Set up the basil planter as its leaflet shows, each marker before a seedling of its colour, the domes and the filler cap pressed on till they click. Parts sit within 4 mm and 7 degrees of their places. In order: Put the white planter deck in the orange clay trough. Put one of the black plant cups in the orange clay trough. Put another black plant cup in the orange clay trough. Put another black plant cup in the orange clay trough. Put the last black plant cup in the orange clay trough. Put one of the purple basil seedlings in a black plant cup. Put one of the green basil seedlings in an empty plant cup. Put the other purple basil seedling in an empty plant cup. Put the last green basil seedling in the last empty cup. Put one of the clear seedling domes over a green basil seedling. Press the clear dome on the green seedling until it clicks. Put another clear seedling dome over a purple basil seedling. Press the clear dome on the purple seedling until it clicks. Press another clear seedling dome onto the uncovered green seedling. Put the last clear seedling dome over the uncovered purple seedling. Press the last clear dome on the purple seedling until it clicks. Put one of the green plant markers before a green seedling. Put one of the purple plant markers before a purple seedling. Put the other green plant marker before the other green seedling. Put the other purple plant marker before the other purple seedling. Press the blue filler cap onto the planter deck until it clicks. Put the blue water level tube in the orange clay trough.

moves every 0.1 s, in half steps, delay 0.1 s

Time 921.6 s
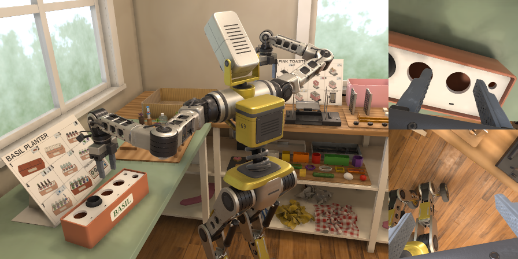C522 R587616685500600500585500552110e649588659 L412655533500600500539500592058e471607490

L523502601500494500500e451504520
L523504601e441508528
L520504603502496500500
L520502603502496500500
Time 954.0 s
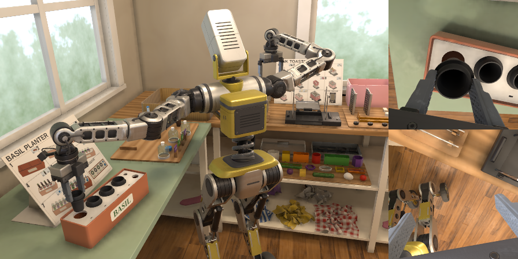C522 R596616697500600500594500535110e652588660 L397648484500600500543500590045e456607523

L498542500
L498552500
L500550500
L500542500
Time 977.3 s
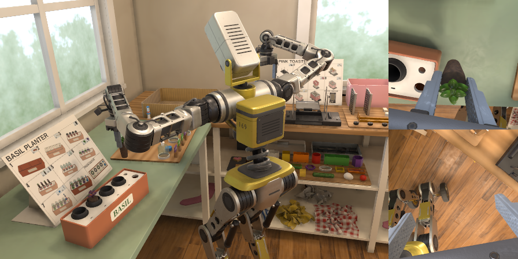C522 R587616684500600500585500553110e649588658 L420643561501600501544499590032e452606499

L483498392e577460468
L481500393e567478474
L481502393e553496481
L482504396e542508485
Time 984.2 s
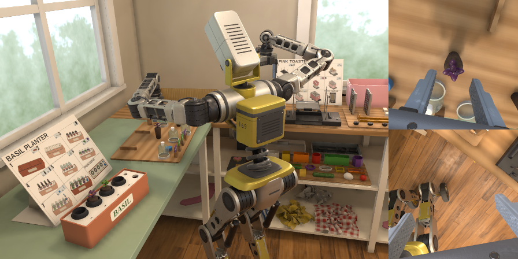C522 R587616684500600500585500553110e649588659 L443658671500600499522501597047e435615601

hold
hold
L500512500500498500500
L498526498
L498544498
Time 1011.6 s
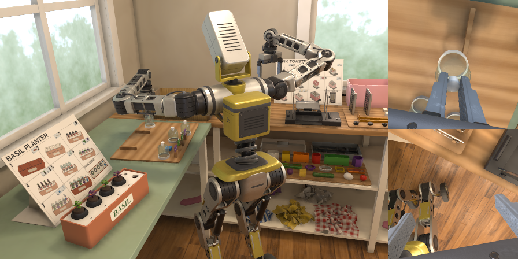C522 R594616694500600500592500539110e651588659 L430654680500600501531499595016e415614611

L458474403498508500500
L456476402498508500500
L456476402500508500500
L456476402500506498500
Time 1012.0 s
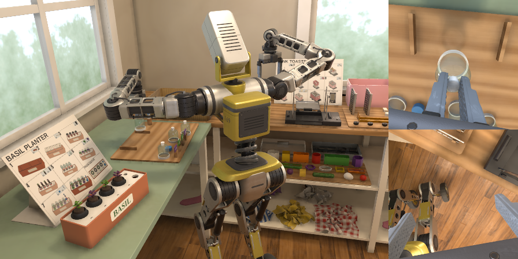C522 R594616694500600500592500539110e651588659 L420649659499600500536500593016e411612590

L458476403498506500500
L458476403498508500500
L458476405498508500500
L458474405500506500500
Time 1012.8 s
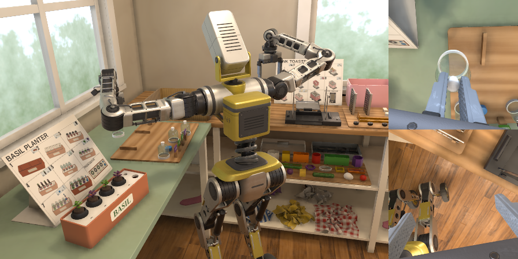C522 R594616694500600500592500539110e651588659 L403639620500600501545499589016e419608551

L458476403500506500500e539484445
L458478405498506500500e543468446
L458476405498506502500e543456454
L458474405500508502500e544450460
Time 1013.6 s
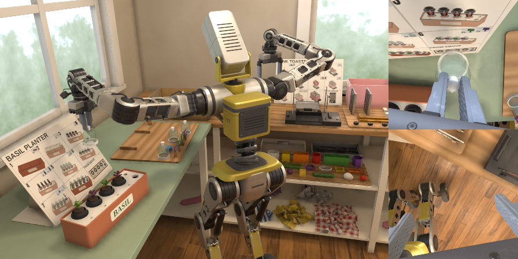C522 R594616694500600500592500539110e651588659 L383628575501600500555499584016e436593532

L458476405500506502500e517454506
L457476407500508502500e500478510
L460478411498508500500
L472484432
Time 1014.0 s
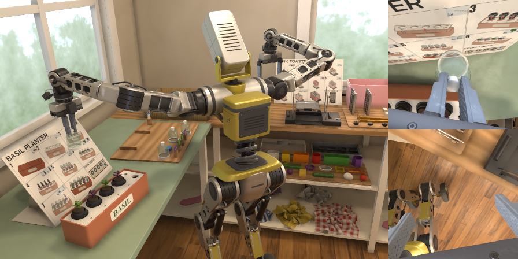C522 R594616694500600500592500539110e651588659 L373622555500600501559499581016e440584533

L482492459498502502500
L490496479500502502500
hold
hold
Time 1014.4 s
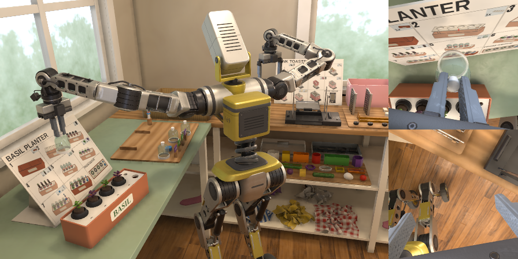C522 R594616694500600500592500539110e651588659 L368620544500600500561500579016e437584535

hold
B498500501
B490500511
B476499527
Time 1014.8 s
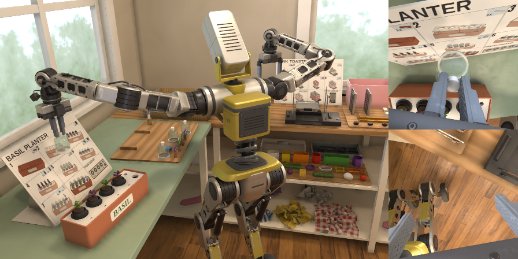C522 R594616694500600500592500539110e651588659 L368620544500600500561500579016e437584534

R501498496 L503500495 B461498544
R501498496 L504498491 B451498554
B450498555
L500500500 B458498547
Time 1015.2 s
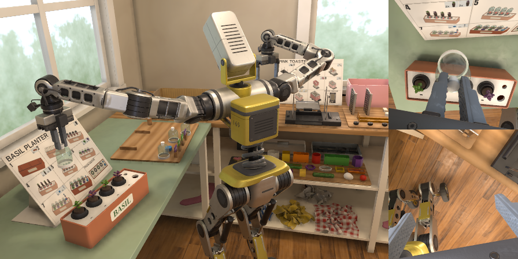C522 R589616686500600500587500549110e650587658 L383620510500600500551500586016e452584509

B471499533
R499502504 B488500514
R500502502 L496500507
hold
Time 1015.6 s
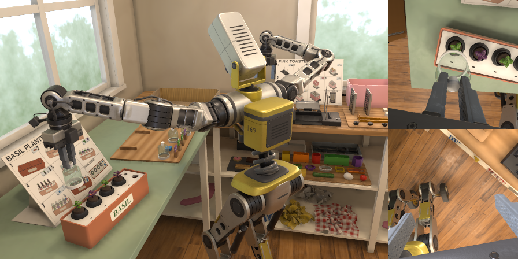C522 R585616678500600500581500558110e648587657 L399620481499600501542499591016e468584488

hold
hold
hold
hold
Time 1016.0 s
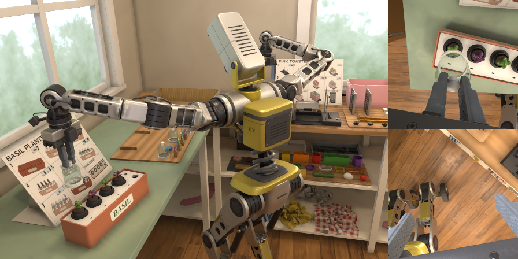C522 R585616679500600500582500558110e649588657 L397620484500600500543500590016e467584489

hold
hold
L500514500
L500532500
L500554500
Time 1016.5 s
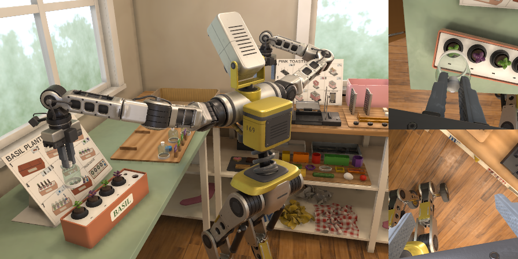C522 R585616679500600500582500558110e649588657 L397621483500600500543500590016e467584489

L498568500
L498558500
L500540500
L502518500
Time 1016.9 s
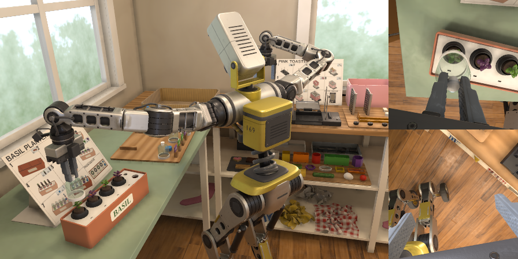C522 R585616679500600500582500558110e649588657 L397632483500600500543500590016e468589486

hold
L500500500
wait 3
L500500502
hold
L500500502
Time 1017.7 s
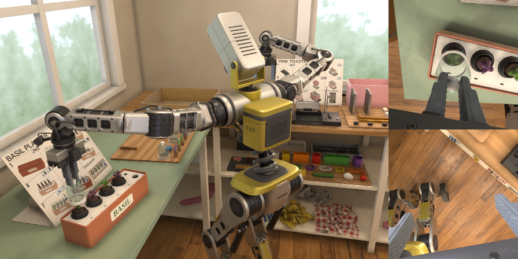C522 R585616679500600500582500558110e649588657 L397636483500600500543500590016e469590486

hold
hold
L498508502498500500509
L496520501
L496532501
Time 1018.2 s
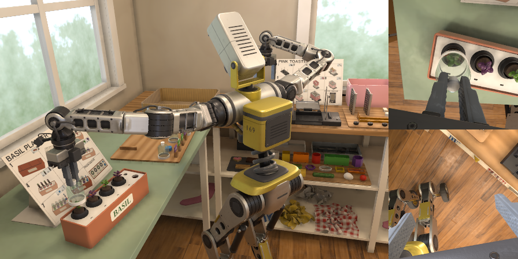C522 R585616679500600500582500558110e649588657 L397637484500600500543500590016e468590486

L498538502500500500509
L500534500
L500526500500500500509
L500516500
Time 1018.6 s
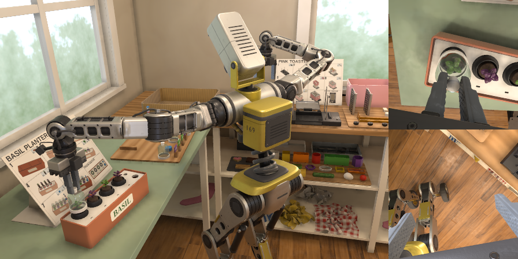C522 R585616679500600500582500558110e649588657 L396644484500600499543500590017e468592485

L500510500
L500506500
L500504500
L500504500
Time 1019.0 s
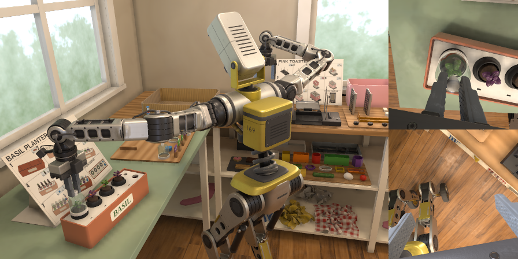C522 R585616679500600500582500558110e649588657 L396646484500600499543500590017e468593485

L500504500
hold
hold
L500500500
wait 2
L500502500
hold
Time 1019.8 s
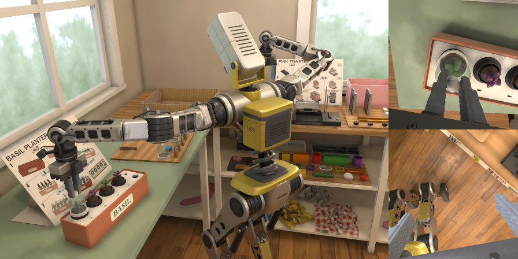C522 R585616679500600500582500558110e649588657 L396647484500600499543500590017e468593485

hold
hold
L500500500500500500510
L500500500500500500507
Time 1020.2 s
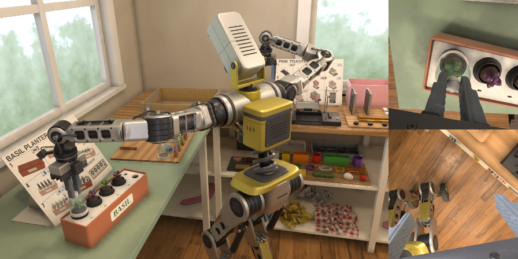C522 R585616679500600500582500558110e649588657 L396647484500600499543500590019e468593485

hold
hold
L502506498
L504516499
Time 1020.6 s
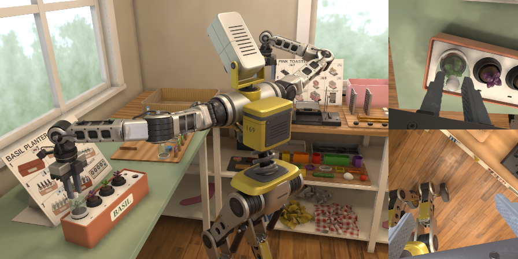C522 R585616679500600500582500558110e649588657 L396648484500600499543500590024e468593485

L504522499
L502522498
L500526500
hold
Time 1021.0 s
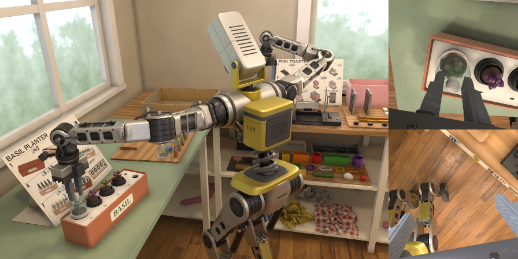C522 R586616679500600500582500558110e649588657 L397650484499600499543501590024e469594484

hold
hold
L500508498
L502486498501500496509
L502446500
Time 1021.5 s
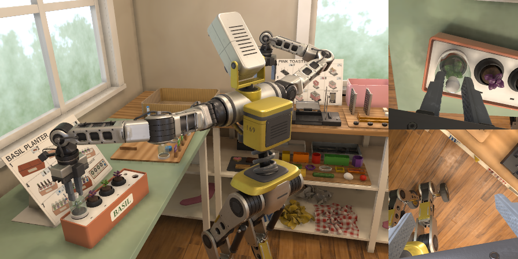C522 R585616679500600500582500558110e649588657 L397649484500600499543501590024e469594484

L506414510500500500512
L519434543500498500500
L532470577
L541498595500496500500
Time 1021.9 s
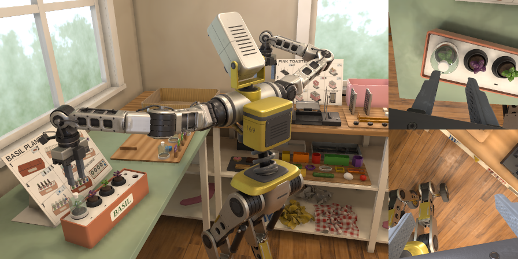C522 R585616679500600500582500558110e649588657 L399637488500600499542501591036e470590485

L543512602500494500500
L543516604502494498500
L543516604502496498500
L543518602502496500500
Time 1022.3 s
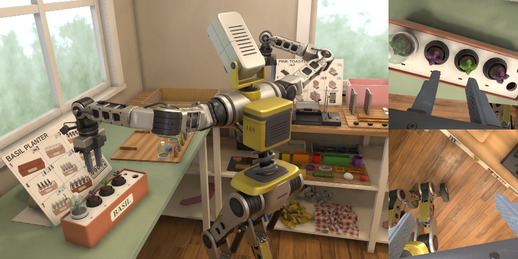C522 R585616679500600500582500558110e649588657 L408638509500600499539501592036e475588483

L543518602500496500500
L543518604500494498500
L543518604502494498500
L543518602
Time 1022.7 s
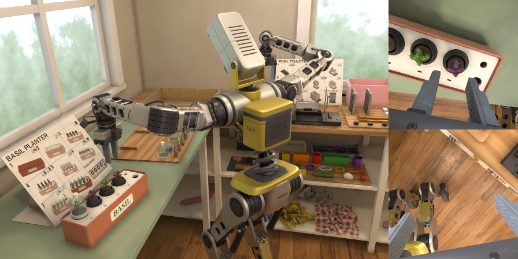C522 R585616679500600500582500558110e649588657 L418642533500600499535501594036e472587485

L543518602502496500500
L543518602500494500500
L543518602
L543518602502496498500
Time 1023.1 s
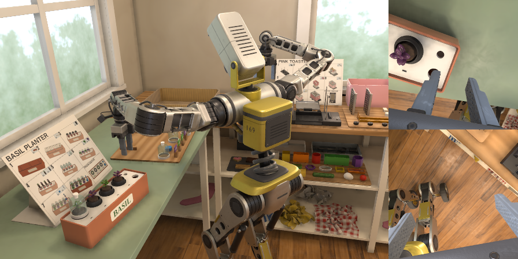C522 R585616679500600500582500558110e649588657 L427645552500600499532501595036e462589490

L544516600502494498500
L544516600
L541518601500496500500
L541518601500494500500
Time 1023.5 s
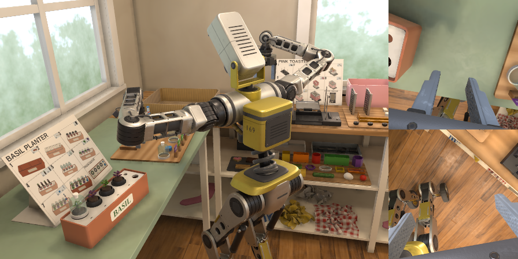C522 R585616679500600500582500558110e649588657 L438649577500600499529501596036e444602503

L543518602502494500500e445600629
L545520602502494500500e463554621
L543522602e474520617
L542526597500496498500e483504605
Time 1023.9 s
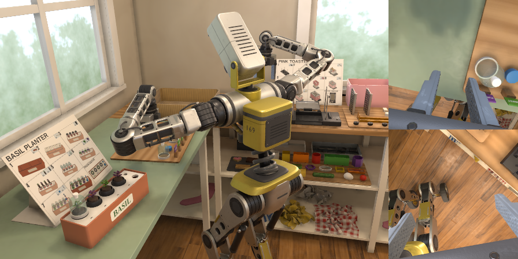C522 R585616679500600500582500558110e649588657 L447653599500600499524501597036e431623531

L538530588e492494592
L527532563502498500500e497490561
L517528536502498500500e498490528
L507518514e499496506
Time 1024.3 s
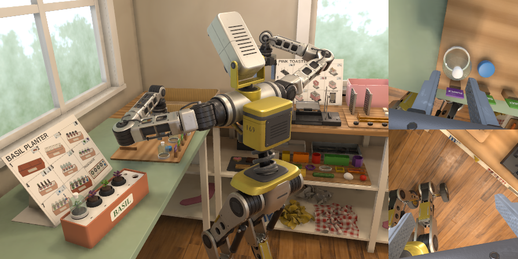C522 R585616679500600500582500558110e649588657 L454660615499600499522501597036e429623550

Le500498500
hold
hold
L498512500
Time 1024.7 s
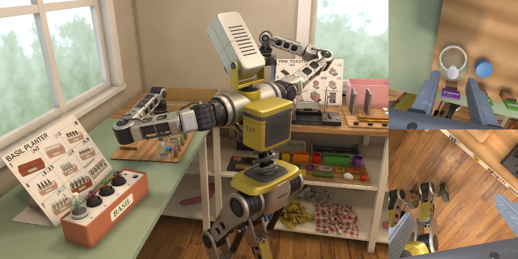C522 R585616679500600500582500558110e649588657 L455661616500600500522501598036e429622551

L496526499
L498532500
L500530500
L500518498
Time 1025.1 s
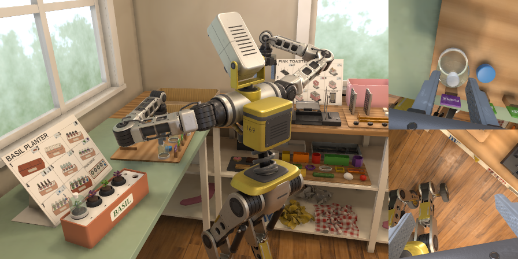C522 R585616679500600500582500558110e649588657 L454666616500600500522500598036e429624550

hold
L500500500
hold
L500500500500500498464
L500500500
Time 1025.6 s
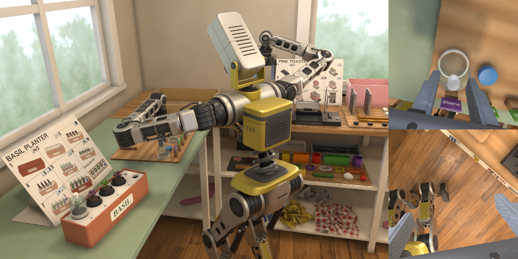C522 R585616679500600500582500558110e649588657 L454668616500600500522500598036e429625550

hold
hold
L500498500
L500484500
L500462500
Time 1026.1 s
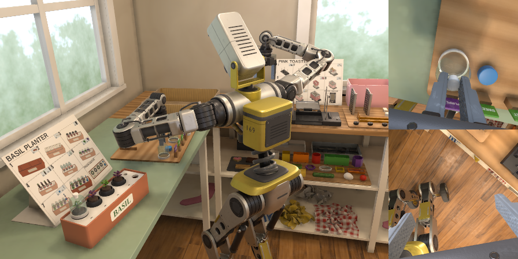C522 R585616679500600500582500558110e649588657 L454668616501600500522500598016e429625549

L500432500
L498410498e492446507
L492402482e492426488
Re500500500 L484408460500502500500e498430463
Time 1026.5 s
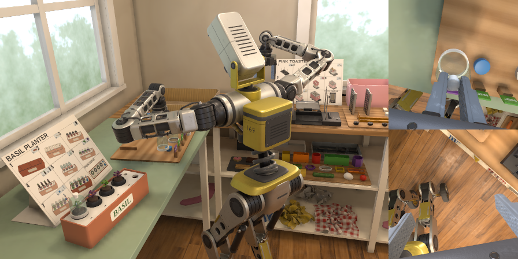C522 R585616679500600500582500558110e649588657 L454654616501600500522500598016e428618551

L473428435500504500500e504450433
L465448417500504500500
L459466405500504500500
L458476401500506500500
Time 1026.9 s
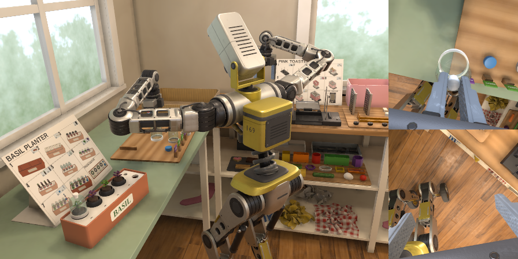C522 R585616679500600500582500558110e649588657 L449638603500600501524499597016e429607537

L459486399498506500500
L458494401498506500500
L456498400498506500500
L457496398
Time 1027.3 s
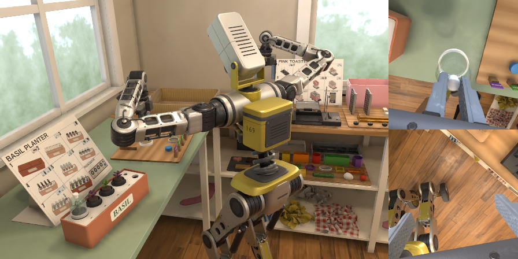C522 R585616679500600500582500558110e649588657 L440634581501600501528499596016e436608515

L457496398500504502500
L459498399500506502500e567496427
L459498399498506500500e570486434
L458498401498506500500e573472440
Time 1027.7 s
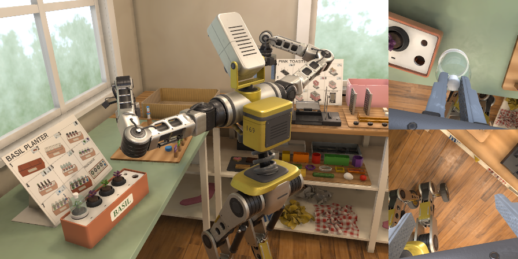C522 R585616679500600500582500558110e649588657 L430634559501600501532499595016e450609496

L456498400500506502500e572458452
L456496400500506502500e570448462
L457496398500506502500e563446473
L459498399500506502500e557442484
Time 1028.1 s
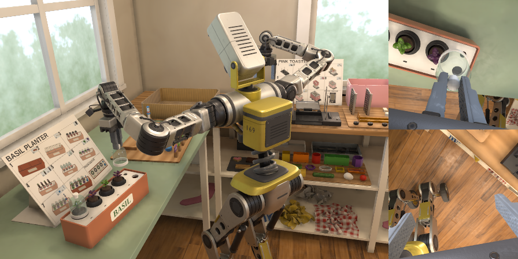C522 R585616679500600500582500558110e649588657 L421633537501600501536499593016e465601485

L459500399498506500500e544444493
L458500401498506500500e523468499
L458502403500504502500e506492499
L461508407500504502500
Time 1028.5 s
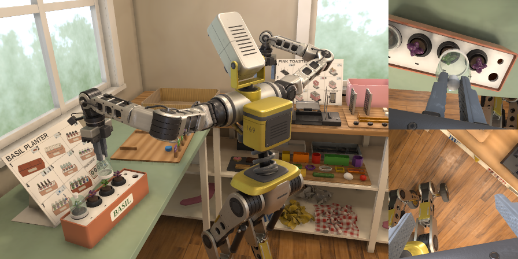C522 R585616679500600500582500558110e649588657 L411633515501600500540499592016e474590483

L472514432500504500500
L482518461
L491512484498502500500
L497504495
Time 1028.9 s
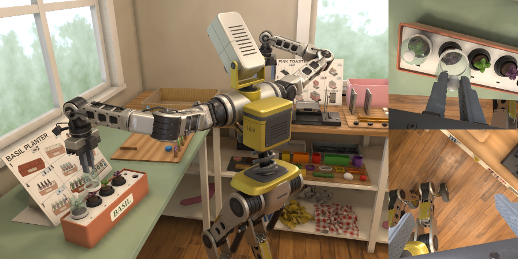C522 R585616679500600500582500558110e649588657 L405635500501600501542499591016e474591483

hold
hold
L500510502500500500509
L500520502
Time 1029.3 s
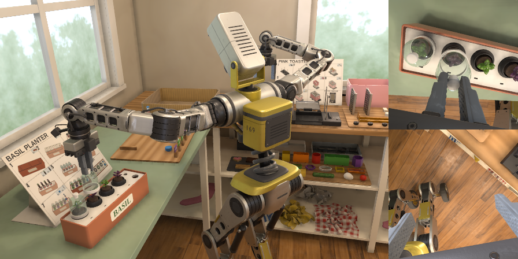C522 R585616679500600500582500558110e649588657 L405636499501600500543500590016e473591483

L498532502500500502509
L498540502502500502509
L500534500
L500524500500500500509
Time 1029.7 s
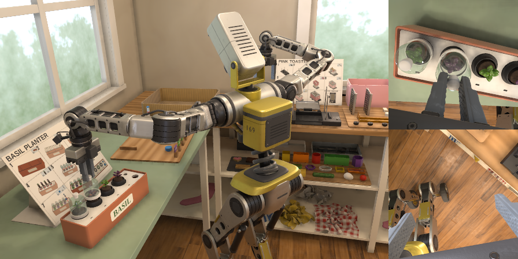C522 R585616679500600500582500558110e649588657 L404643500500600500543500590017e474593482

L500516500
L500510500
L500506500
L500506500
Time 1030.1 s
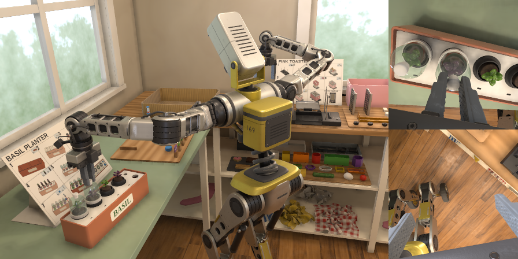C522 R585616679500600500582500558110e649588657 L404646499500600500543500590017e474594482

hold
L500502500
L500502500
hold
